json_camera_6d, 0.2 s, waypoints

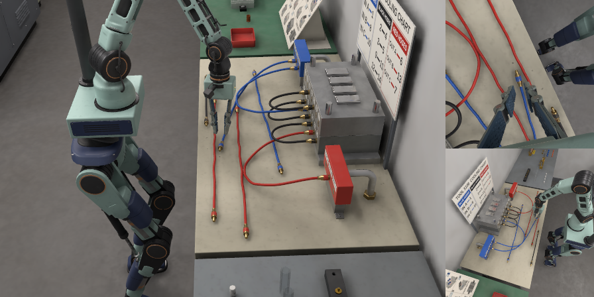R -6 -72 1754, 2 84 55, -98 -9 16, 24. Base. Camera 1095, -3 -79 -61
{"arm": {"position": [-0.006, -0.072, 1.754], "rotation": [-0.183, 0.539, -0.822, -0.983, -0.087, 0.162], "gripper": 0.024}, "base": [0.000, 0.000, 0.000]}

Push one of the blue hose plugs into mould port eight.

{"arm": {"position": [-0.005, -0.045, 1.774], "rotation": [-0.183, 0.541, -0.821, -0.983, -0.083, 0.165], "gripper": 0.024}, "base": [0.000, 0.000, 0.000]}
